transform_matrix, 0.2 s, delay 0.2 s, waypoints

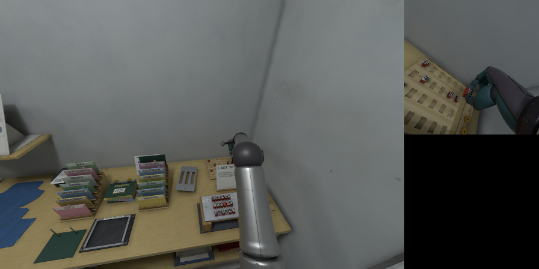R 780 -120 144, 6 -10 -99, 100 7 6, 5, tips 15 33 124, 16 61 125, 7 45 63, -10 42 56, -22 42 51. Base. Camera 33 147 785, 84 -6 -54, -7 -100 0
matrix: -0.067 0.996 0.063 0.780 0.992 0.073 -0.100 -0.120 -0.104 0.056 -0.993 0.144; gripper: 0.005; thumb: 0.015 0.033 0.124; index: 0.016 0.061 0.125; middle: 0.007 0.045 0.063; ring: -0.010 0.042 0.056; little: -0.022 0.042 0.051
base: 0.000 0.000 0.000

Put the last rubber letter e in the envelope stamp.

matrix: -0.077 0.995 0.057 0.681 0.992 0.083 -0.099 -0.085 -0.103 0.049 -0.993 0.209; gripper: 0.000; thumb: 0.016 0.045 0.120; index: 0.018 0.049 0.121; little: -0.021 0.041 0.052
